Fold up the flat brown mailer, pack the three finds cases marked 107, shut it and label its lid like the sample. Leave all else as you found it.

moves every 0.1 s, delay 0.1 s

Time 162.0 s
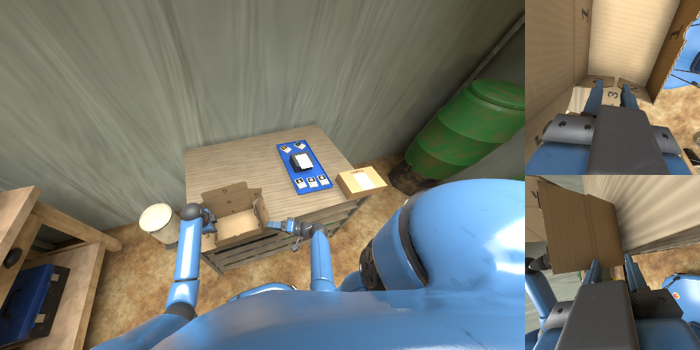C552 R512706334412539528544589513044e550653246 L446705331509598516532512406033e448652243 E483552

R499502502
R517509508
R529515513500500499500
R533519516500500497500
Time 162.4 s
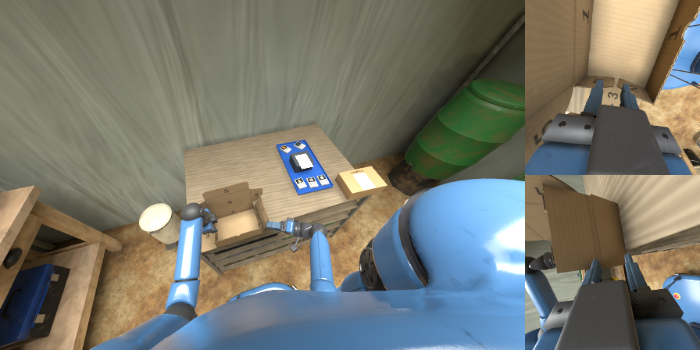C552 R513707334412539528543589513044e550653246 L446705331510598516532512406033e448652243 E483552

R530514523501500493500
R523507531502500490500
R510502539502500493500
R498499543501500497500
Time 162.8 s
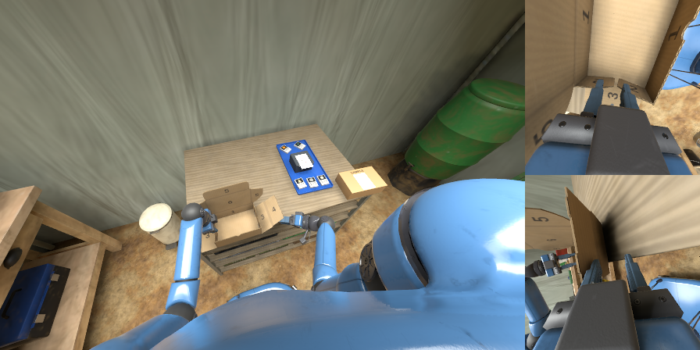C552 R526712346416546529552584515045e552654257 L446705331510598516532512406033e448652243 E483552

R492499538
R490500529
R493500516
hold
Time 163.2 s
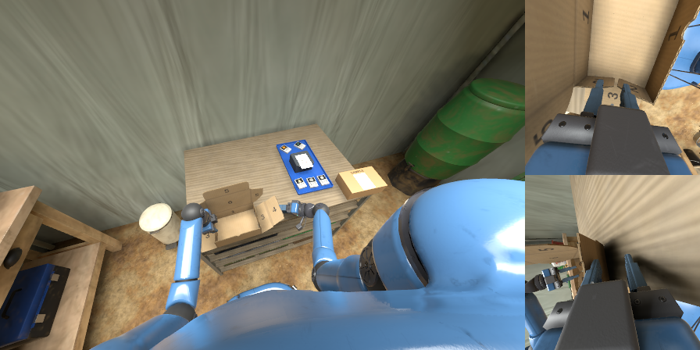C552 R523711360417547529553583516045e555653270 L446706331510598516532512406033e448652243 E483552

hold
hold
hold
hold
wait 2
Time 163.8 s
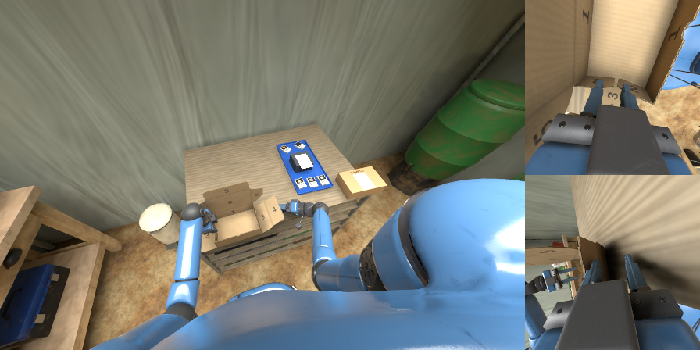C552 R523711360417547530553583516045e555653271 L446706331510598516532512406033e448652243 E483552

R491496502499499502500 L499512499499499500505
R481491502498498505500
R473486499497499507500 L499512499499500500500
R469483495497499507500 L499512499
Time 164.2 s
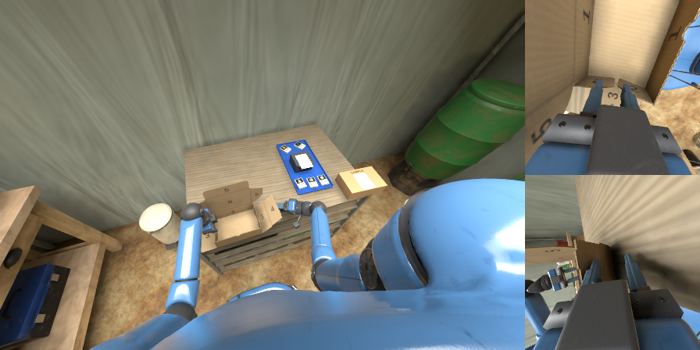C552 R518708360414544527549586515045e555653272 L446705331510598516532512406035e448652243 E483552

R468484493498499505500
R468488492499500503500
R469492492
R471497492500500498500
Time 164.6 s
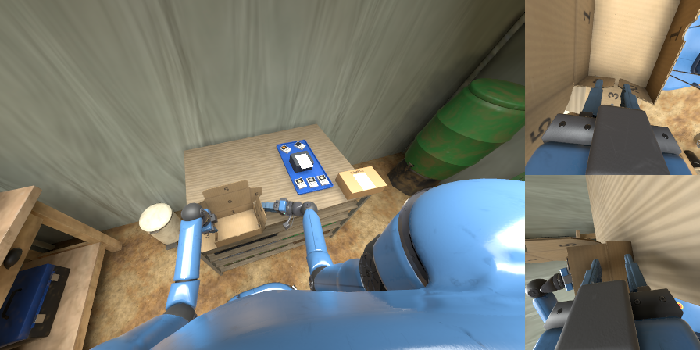C552 R504702356412539526543589513044e553653267 L446705331510598517532513406035e448652243 E483552

R476502494503500489500
R483505495507500479500
R488509496509500471500
R490513498510500468500
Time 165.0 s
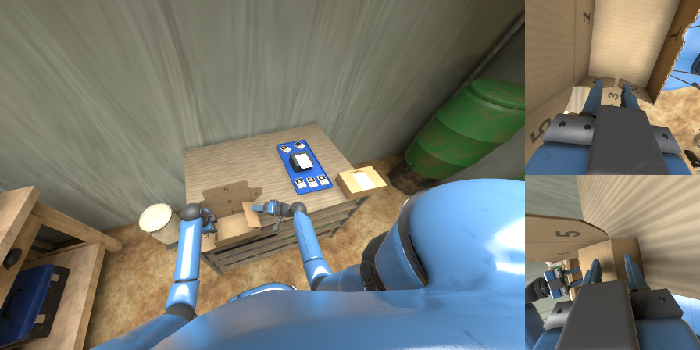C552 R495702353422555530562576519045e552654260 L446705331509598517532513406036e447652243 E483552

R493516499511500468500
R495519500511500468500
R496524500510501468500
R497525501510501470500
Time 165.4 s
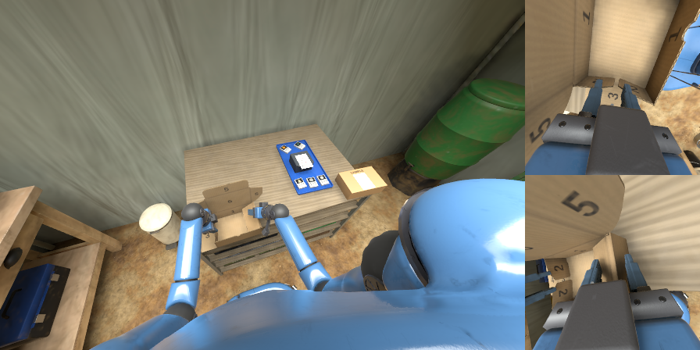C552 R493708352455579542589536528045e553654257 L446705332510598517532513406036e448652243 E483552

R497521502509500475500
R498517502507500481500
R499510502504500490500
R500504502501500496497
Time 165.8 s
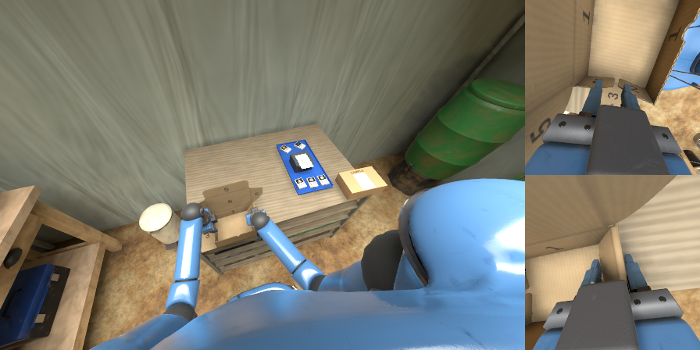C552 R492716352483583552595501530045e551654261 L446705331510598516532512406036e448652243 E483552

R499503502499500499508
R499502502
hold
hold
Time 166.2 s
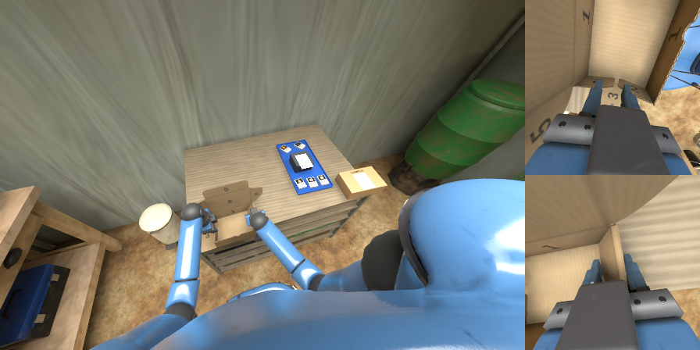C552 R492716352483584552595500530043e551654261 L446705331510598516532512406036e448652243 E483552

hold
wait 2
R502502503499500499490 L499513498498500500503
R506503504498500499490
R507502504499500499460
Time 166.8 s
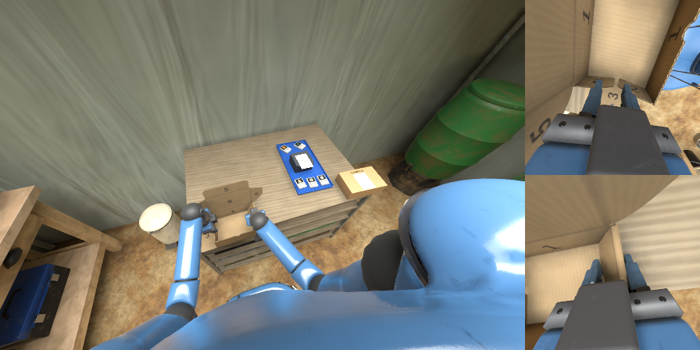C552 R492717352484584552595500530044e551654261 L446705332510598516532512406036e448652243 E483552

R507501504500500500460
R505501503500500500460
R505502503500500499466 L498513498
hold
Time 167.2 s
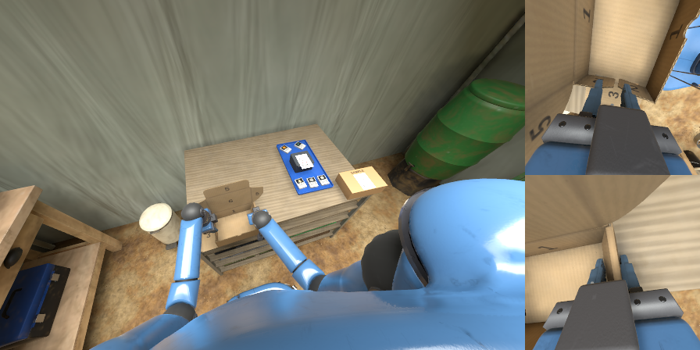C552 R495717353483584551595501531027e552654261 L446705332510598517532513406036e448652243 E483552

L499513498498500500500
hold
hold
hold
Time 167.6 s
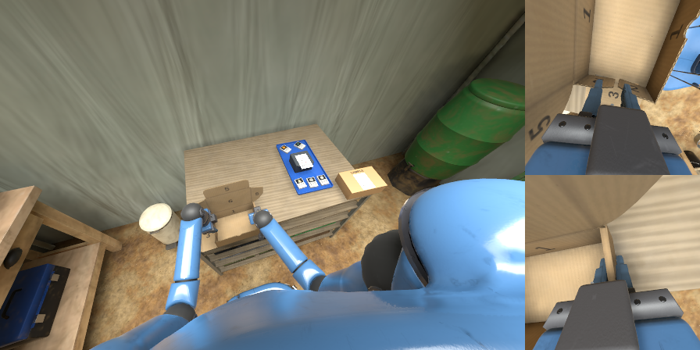C552 R496717354483584551595501530016e552654260 L446705332510598517532513406036e448652243 E483552

hold
R499504501499500498510
R498505500498500497508
R499507500498500496500
R499507499498500495500
R499507500498500495500
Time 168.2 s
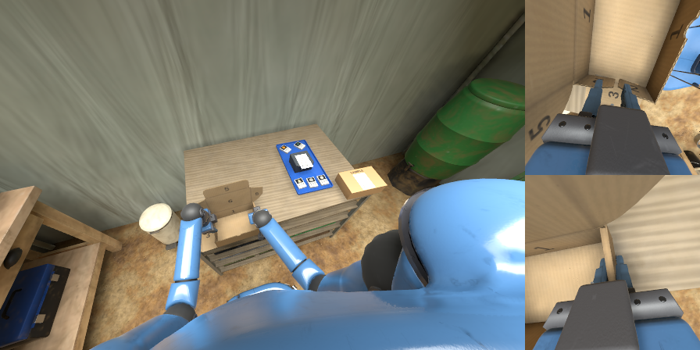C552 R495717354484585550595500530017e551654261 L445705332510598517532513406036e447652243 E483552

hold
hold
hold
hold
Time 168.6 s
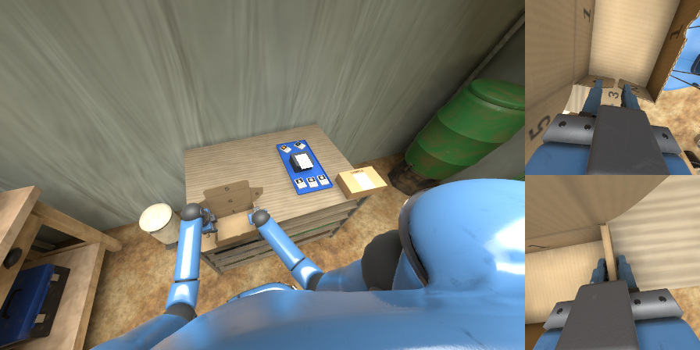C552 R496718353487587548595497531024e550654262 L446705332510598517532513406036e448652243 E483552

R497501502502501502476
R497500503503501504500
R498501502502500503500
R499502502
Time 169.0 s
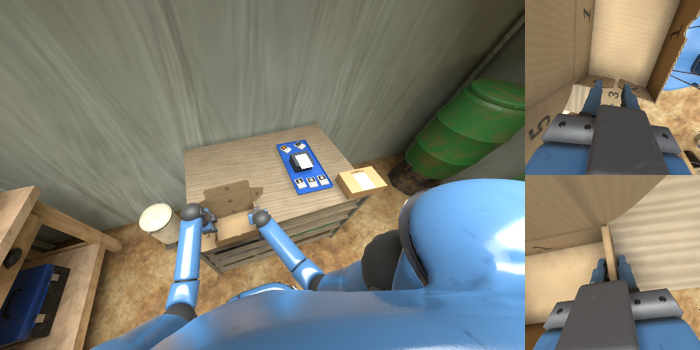C552 R495717353484585550595500530024e551654261 L446705332510598517532513406036e448652243 E483552

hold
hold
hold
hold
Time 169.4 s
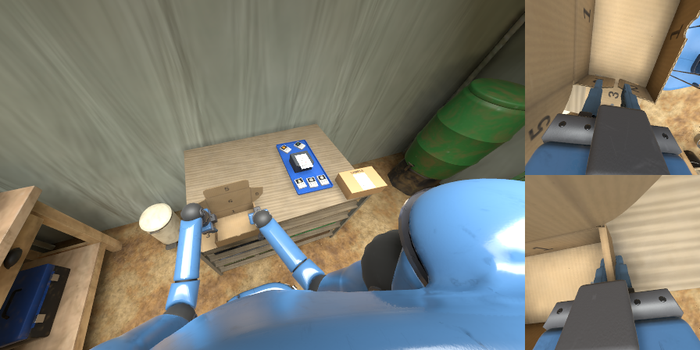C552 R496717354484585550595500530014e551654261 L446705332510598517532513406036e448652243 E483552

R498503501
hold
hold
R498503502503500496500
R499504503505500493500
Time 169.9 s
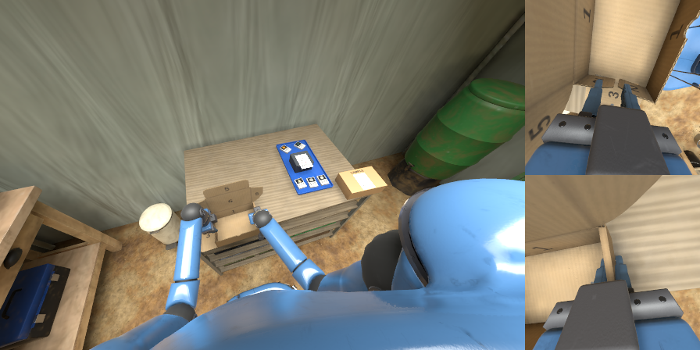C552 R496717354485585551595499530013e551654261 L446705332510598517532513406036e448652243 E483552

R499505503506500492500
R499506504507501490500
R498508503507501492500
R497510503507501494500
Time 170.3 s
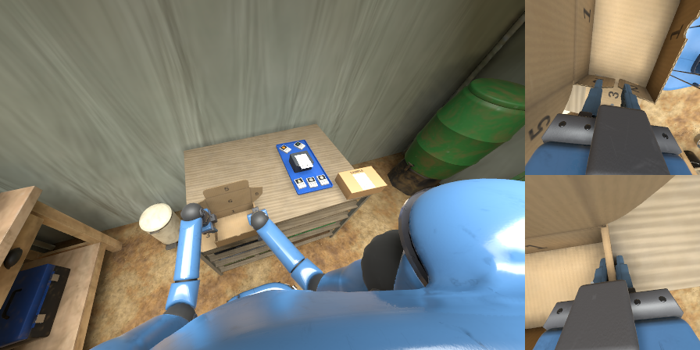C552 R496717354491584554594490531017e550654262 L445705332509598517532513406036e447652243 E483552

R497512503
R497513502
L499513498
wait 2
R497513502504501495508
